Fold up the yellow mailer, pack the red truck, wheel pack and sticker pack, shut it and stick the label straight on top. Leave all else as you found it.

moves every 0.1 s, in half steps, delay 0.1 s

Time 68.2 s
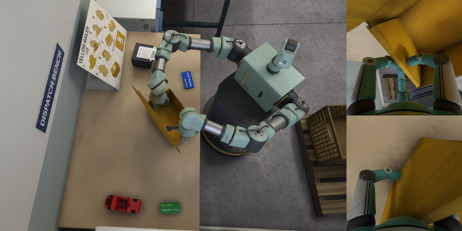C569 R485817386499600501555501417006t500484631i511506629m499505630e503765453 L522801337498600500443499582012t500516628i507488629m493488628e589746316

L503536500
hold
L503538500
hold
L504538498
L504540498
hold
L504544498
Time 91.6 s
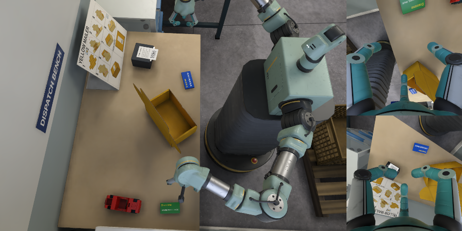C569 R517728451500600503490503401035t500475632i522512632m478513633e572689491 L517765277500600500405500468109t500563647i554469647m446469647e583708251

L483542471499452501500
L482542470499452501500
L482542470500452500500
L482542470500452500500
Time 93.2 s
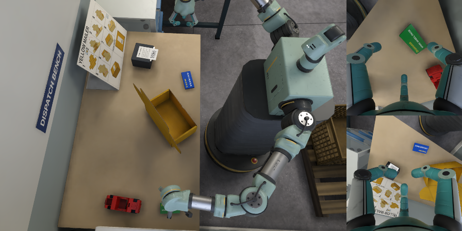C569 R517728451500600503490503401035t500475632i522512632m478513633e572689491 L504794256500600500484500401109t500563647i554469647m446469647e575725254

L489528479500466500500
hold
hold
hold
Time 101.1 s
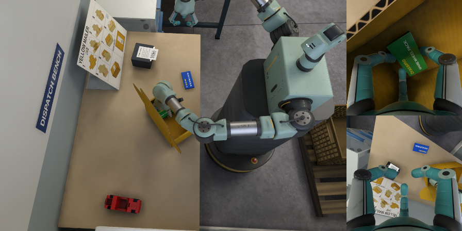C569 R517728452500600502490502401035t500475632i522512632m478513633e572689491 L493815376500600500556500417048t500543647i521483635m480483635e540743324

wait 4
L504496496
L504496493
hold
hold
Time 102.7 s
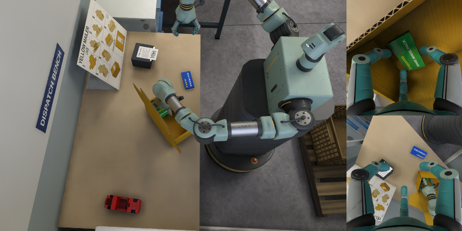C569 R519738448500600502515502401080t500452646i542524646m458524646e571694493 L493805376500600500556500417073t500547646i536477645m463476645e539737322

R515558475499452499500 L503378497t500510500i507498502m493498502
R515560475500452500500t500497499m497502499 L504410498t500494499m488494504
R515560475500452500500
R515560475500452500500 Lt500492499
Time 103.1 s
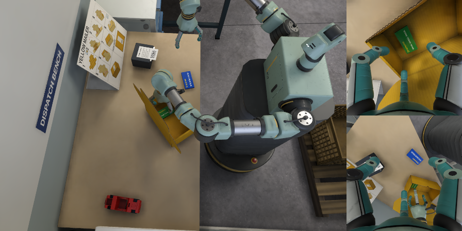C569 R521748445500600502541502409115t500434647i556533647m443533647e569700494 L493786375500600500556500417088t500560647i541476647m459476647e538725320

R515560475499452499500 Lt500497500i498502500m503501500
R515558475499452499500 L501498499t500494500i491506499m509505499
R515560475499452499500 Lt500499500i501500500m499499500
R516558477499452501500
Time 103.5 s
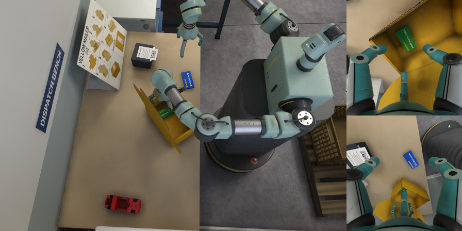C569 R523758441500600502564501423115t500434647i556533647m443533646e568705495 L494784375500600500556500417083t500553647i542476647m459476646e538724321

R516560477499452501500 Lt500501500
R516560477500452500500
R515560475500452500500
R513558474500452500500
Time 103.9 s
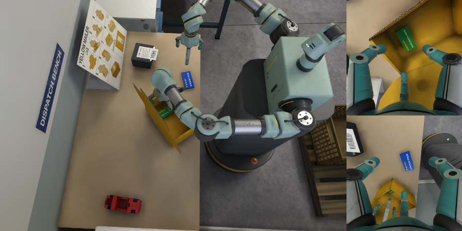C569 R525768438499600501582501443115t500434647i556533647m443533646e567710495 L493784376500600500556500417087t500552647i545475647m455474647e538724321

R513558474500454500500
R515558475500454500500
R516560477499454499500
R516560477499452499500
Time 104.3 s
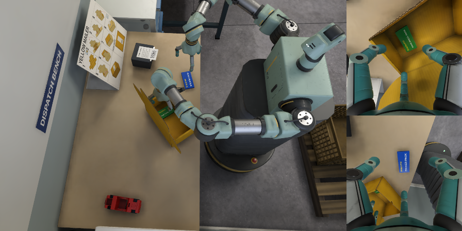C569 R527778434500600501594501467115t500434647i556533647m443533646e564715493 L493784376500600500556500417088t500552647i545474647m455474647e538724321

R513560477499452499500
R513558477500452500500
R515560475499452501500
R515558475499452501500
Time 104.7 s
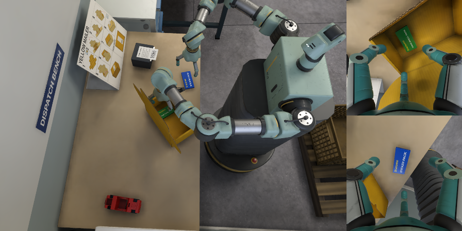C569 R529788430500600500600500493115t500434647i556533647m443533646e562720491 L493784376500600500556500417088t500552647i545474647m455474647e538724321

R515556478500454500500
R511540483500468500500
R507520490500482500500
hold
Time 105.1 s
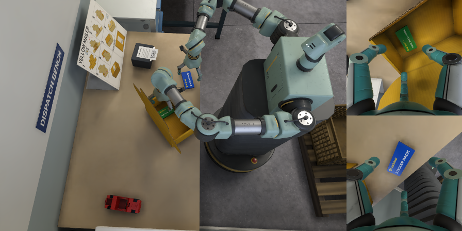C569 R531798427500600500598500518115t500434647i556533647m443533646e560724489 L493784376500600500556500417088t500552647i545474647m455474647e538724321

hold
hold
R501524496t500507500i498498500m504498500 L531472472500502500500t500504500i504497500m496498500
R501552493t500515500i491494500m511494500 L560448444500504500500t500513500i511493500m489494500
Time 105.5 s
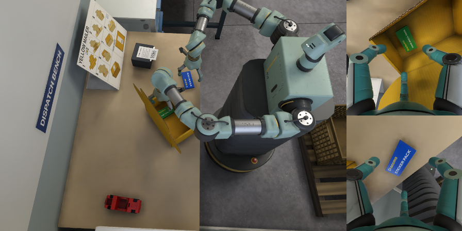C569 R531799427500600500598500521115t500434647i556533647m443533646e560725489 L493784376500600500556500417088t500552647i545474647m455474647e538724321

R501574493t500513500m511494500 L583426419500506500500t500515500i516491500m484491500
R502576491t500507500i490495500m511494500 L591422407500508500500t500513500
R503564494t500502500i490495500m511494500 L590422403500510500500t500508500
R503552497t500502500i490494499m511494497 L587424400500510500500
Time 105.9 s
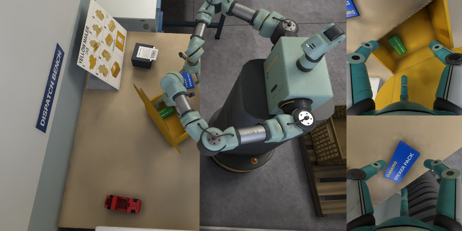C569 R531810426500600500598500521089t500448647i546527647m455526646e559731488 L506774364500600500553500415121t500568647i560466647m440465647e541718306

R501534501t500504500i490494496m509495496 L582428396500512500500
R501520501t500507500i496497499m504497497 L579432391500512497500
Rt500511495i496498496m502499498 L572436384500512497500
Rt500503500i495497499m505497499 L565440377500512497500
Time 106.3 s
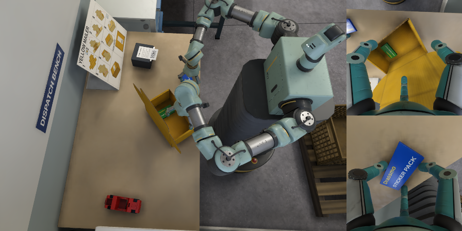C569 R531816426500600500598500521071t500452647i537521645m465521643e559736487 L518763347499600500548501412125t500571647i561465647m439465647e549711287

Rt500507500i488493497m511493497 L553446372499514499500
Rt500511500i483489496m516489495 L543456365499516499500
L530466362499516499500
Rt500514498i490491494m510491494 L514478358499516499500
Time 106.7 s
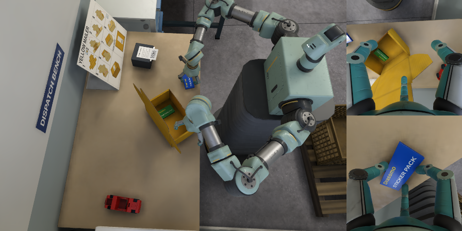C569 R531816426500600500598500521058t500453646i526519642m474519641e559736487 L527755327500600500541500409125t500571647i561465647m439465647e562706269

Rt500515497i495492495m506492494 L499490357499518499500
R500498500t500516497i497492496m505491495 L486502356500518500500
R501486499t500515498i499492498m503491497 L475512359500518500500
R503466500 L466520363500518500500
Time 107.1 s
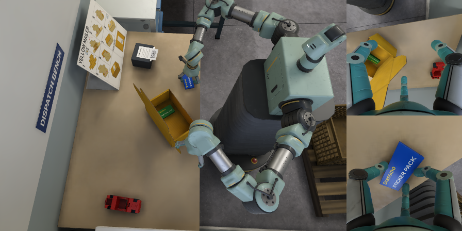C569 R531816426500600500598500521054t500453646i523518640m477518638e559736487 L527753303500600501532501405125t500571647i561465647m439465647e575706256

R503426500i500492499m501490498 L458528366497518500500
R503398503t500515497i496493497m505493497 L452534369497518500500
R501408501 L448538370497516500500
L446540373499516501500
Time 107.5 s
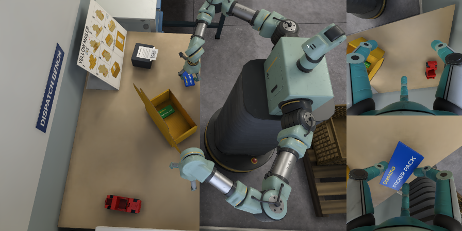C569 R531805425500600500598500521054t500453647i523518640m477518638e559731488 L520758281501600501522500402125t500571647i561465647m439465647e582709250

R503478500 L446542373499516501500
L447540380499518501500
Rm503491497 L464528415
L481512455
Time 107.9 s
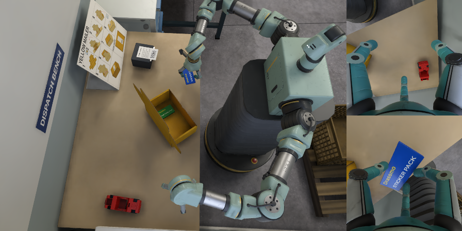C569 R531801425500600500598500521053t500453647i522518639m478519638e560727488 L511765261501600501513501401125t500571647i561465647m439465647e581712250

R503498503
hold
L503496503
hold
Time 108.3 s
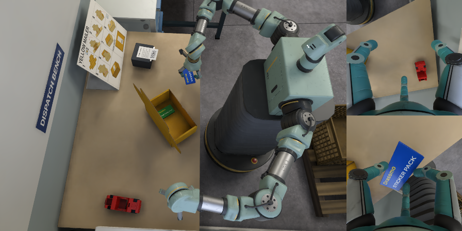C569 R531801425500600500598500521053t500454647i522518639m478519638e560727488 L510767257500600500511500401125t500571647i561465647m439465647e580712251

hold
hold
L500496506
hold
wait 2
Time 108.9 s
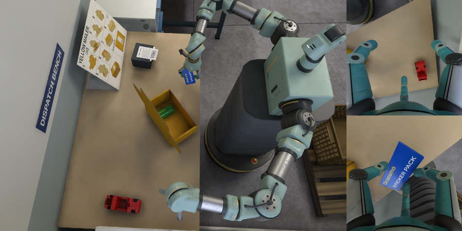C569 R531801425500600500598500521053t500454647i522518639m478519638e560727488 L509767257500600500511500401125t500571647i561465647m439465647e580712251

hold
B502501497
B510505486
B522512469
Ri498492498m502490497 B534518452
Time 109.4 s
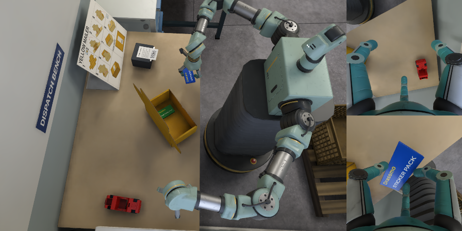C569 R531800427499600500598501518053t500454647i522518639m478519638e560727489 L505766260500600500509500400125t500571647i561465647m439465647e577712252

B543522440
B547523435
B545523437
L510492504 B538519447
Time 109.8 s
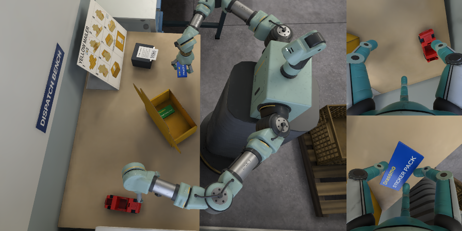C569 R521801437501600500600499502053t500453647i522518639m478518638e561727493 L467768276501600500492500400125t500571647i561465647m439465647e541713257

B527514461
B513507480
hold
hold
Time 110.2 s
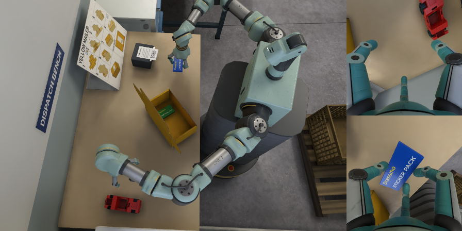C569 R517801444500600500600500493053t500453647i522518639m478518638e563727497 L449767289501600500483500401125t500571647i561465647m439465647e517712262

hold
hold
hold
hold
